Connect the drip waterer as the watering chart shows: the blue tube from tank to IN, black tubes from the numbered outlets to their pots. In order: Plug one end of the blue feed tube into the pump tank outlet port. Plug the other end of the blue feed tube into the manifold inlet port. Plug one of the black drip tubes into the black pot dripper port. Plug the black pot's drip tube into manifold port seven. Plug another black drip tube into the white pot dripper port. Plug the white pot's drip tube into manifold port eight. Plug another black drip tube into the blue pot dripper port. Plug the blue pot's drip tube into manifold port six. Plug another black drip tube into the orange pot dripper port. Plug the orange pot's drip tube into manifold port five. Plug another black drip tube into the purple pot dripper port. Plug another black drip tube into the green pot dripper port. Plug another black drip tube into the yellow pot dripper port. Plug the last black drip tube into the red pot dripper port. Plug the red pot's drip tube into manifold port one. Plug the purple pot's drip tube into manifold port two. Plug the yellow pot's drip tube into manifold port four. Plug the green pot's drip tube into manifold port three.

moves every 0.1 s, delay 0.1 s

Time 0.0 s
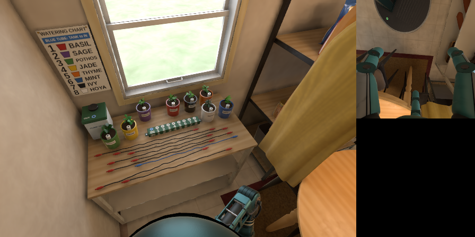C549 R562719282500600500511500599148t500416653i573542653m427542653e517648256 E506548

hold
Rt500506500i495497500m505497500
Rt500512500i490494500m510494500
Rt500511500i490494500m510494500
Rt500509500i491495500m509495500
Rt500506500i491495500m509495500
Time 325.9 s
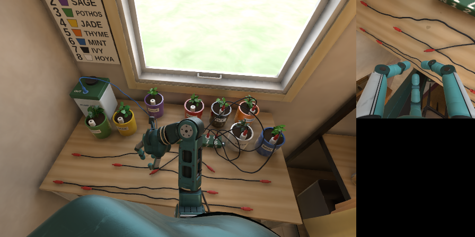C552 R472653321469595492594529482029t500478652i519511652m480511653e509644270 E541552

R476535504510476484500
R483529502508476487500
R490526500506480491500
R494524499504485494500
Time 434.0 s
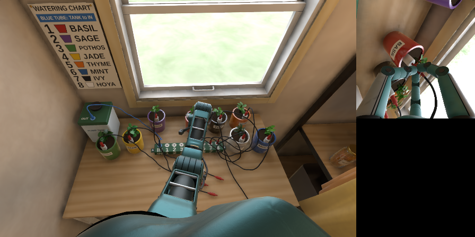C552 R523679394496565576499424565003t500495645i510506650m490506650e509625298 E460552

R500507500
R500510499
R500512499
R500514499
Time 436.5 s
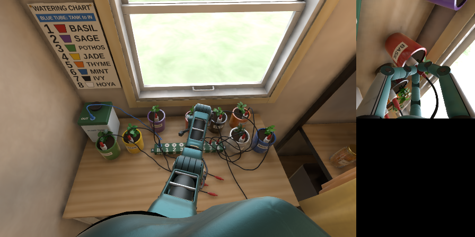C552 R523682393496565575499424565007t500494645i512507651m488507650e508625298 E460552

R500498497t500498500m498501500
R501496493m498501500
R501492487t500498501i503502500m498501500
R501488482t500493504i504502501m497502501
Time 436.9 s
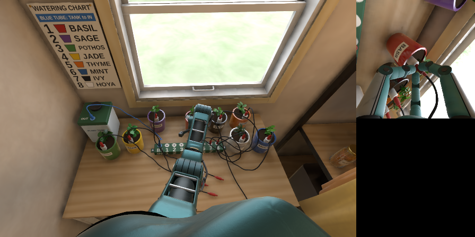C552 R524681391496566575499425566011t500491646i514508651m486508650e508627296 E460552

R501484480t500490505i504502501m496502502
R501481479t500491505i503502502
R501475474501499499500t500494503
R501469468502498498500t500496502i502501501m498501501
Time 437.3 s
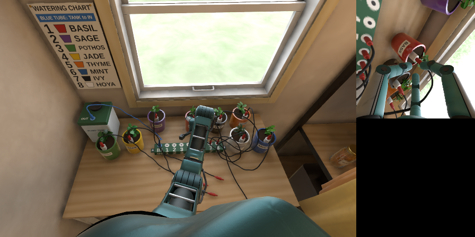C552 R524674383496566575499425566024t500481651i518510652m482510652e508632289 E460552

R503465464506494494500
R506464463510490488500
R512467461510488481500
R519471459507489476500
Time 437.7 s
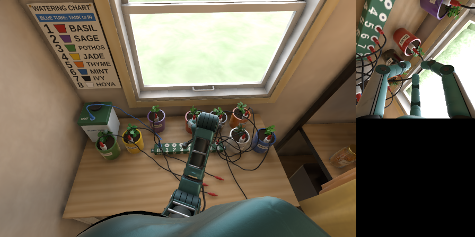C552 R526659368496558581483420557028t500478653i519511653m481511652e506640277 E460552

R526479459501491473500
R532486460496493472500
R536493461489495473500
R539498462484497474500
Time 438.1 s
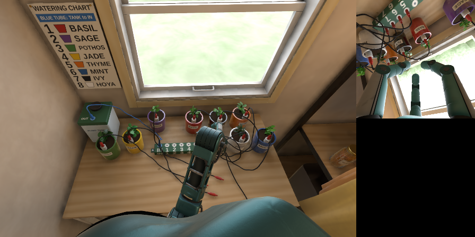C552 R537651351508558581448433553028t500478653i519511653m481511653e504645265 E460552

R540502464480500476500
R541506464477502479500
R540508464475503482500
R539509465473505485500
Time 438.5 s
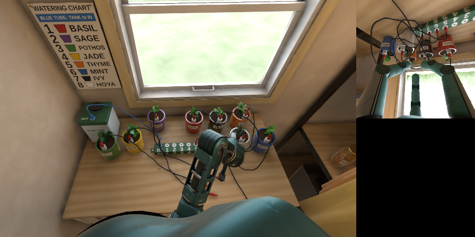C552 R554652334528574561432470567028t500478653i519511653m481511653e504645264 E460552

R538511466470506487500
R536512467469508490500
R534514467469508492500
R531515468468509494500
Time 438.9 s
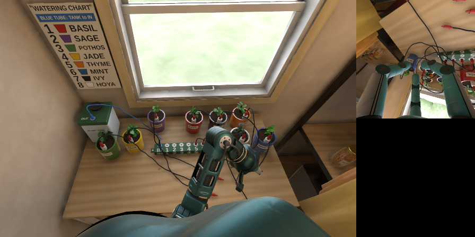C552 R570657319545586525437511577028t500478653i519511653m481511653e507644267 E460552

R528516469468509496500
R525517470469509497500
R521520473470508499500
R517521476472507500500
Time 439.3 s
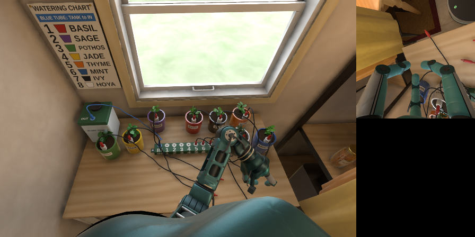C552 R581664305549585479447548570028t500478653i519511653m481511653e511641273 E460552

R510522482477507500500
R503522487482507500500
R497521493489507500500
R494518498495505500500
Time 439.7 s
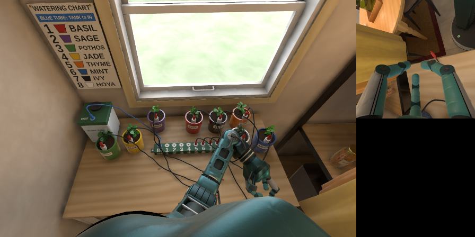C552 R585673297545573449454568557028t500478653i519511653m481511653e516636279 E460552

R494515500498503500500
R497512500
R499507500
R500503500
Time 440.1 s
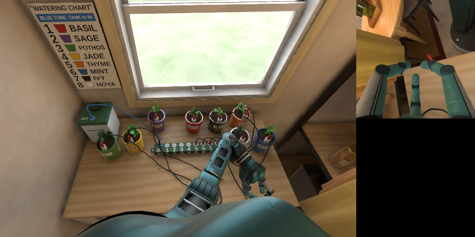C552 R583679296543571445456570556028t500478653i519511653m481511653e518634283 E460552

hold
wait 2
R500502500
R500508500e500508500
R500515500e500517500
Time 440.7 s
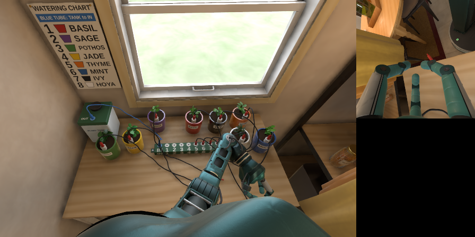C552 R583680296543572445456570557028t500478653i519511653m481511653e518634283 E460552

R500522500e500522500
R500527500e501521502
R500527500e501520502
R500523500e500521500
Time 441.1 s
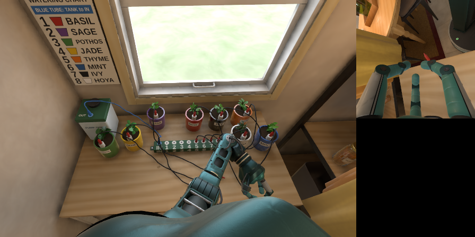C552 R583681296543572445456570557028t500478653i519511653m481511653e518633283 E460552

R500520501e500521500
R500520500e500522500
R500520500e500522499
R500520500e500522499
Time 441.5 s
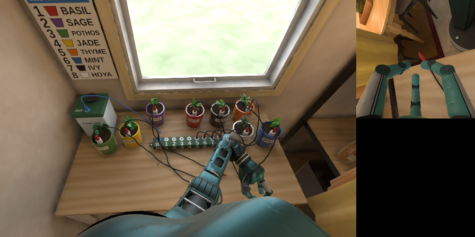C552 R583681297543572445456570557028t500478653i519511653m481511653e518633284 E460552

R500516500e499523498
R500509500e499517498
Re499507499
hold
